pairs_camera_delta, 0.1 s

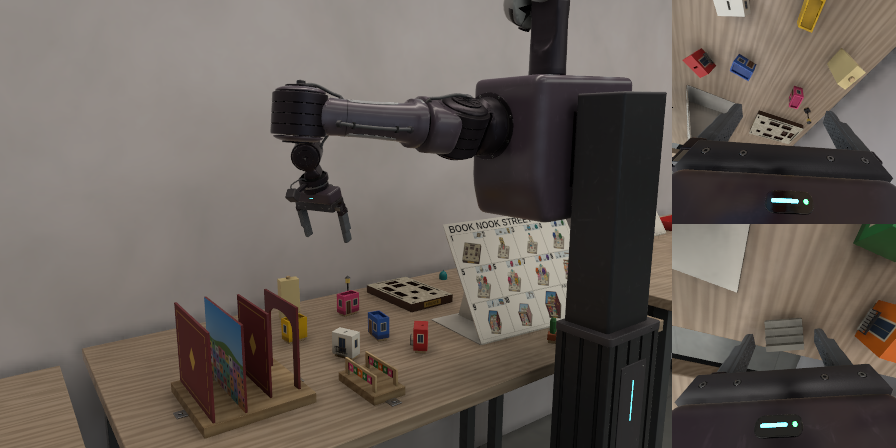R 618 165 1725, 2 98 19, -80 -10 60, 80. L -21 24 1338, 21 88 42, -79 -10 61, 110. Base. Camera 532, -2 -98 -19

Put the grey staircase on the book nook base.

R: position x=+0 y=+8 z=+2 rotation rx=+0.2 ry=+0.0 rz=+0.1 grip=-7 | L: position x=+0 y=+0 z=+0 | base forward=+0 left=+0 turn_left=+0.0
